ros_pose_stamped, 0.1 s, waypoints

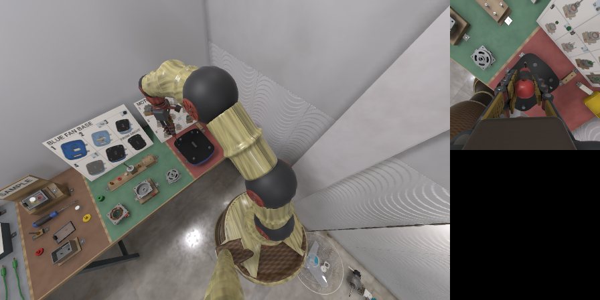R 618 285 1041, 1 0 -100, 93 -37 1, 30. Camera 41 173 1704, 47 -16 -87, -32 -95 0
pose: {position: {x: 0.6180, y: 0.2850, z: 1.0408}, orientation: {x: 0.826, y: 0.563, z: 0.003, w: 0.001}}
gripper: {position: 0.0304}

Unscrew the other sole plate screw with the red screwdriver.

pose: {position: {x: 0.6187, y: 0.2844, z: 1.0388}, orientation: {x: 0.639, y: 0.769, z: 0.002, w: 0.000}}
gripper: {position: 0.0012}
